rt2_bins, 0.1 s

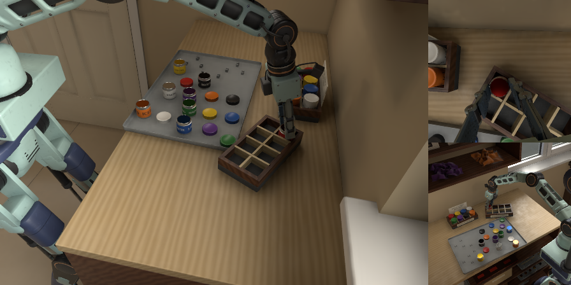R 745 98 74, 25 5 -97, 23 -97 1, 42. Base. Camera 613 -589 637, -7 72 -69, 99 12 3

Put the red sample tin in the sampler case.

0 128 128 128 128 128 128 151 128 128 128
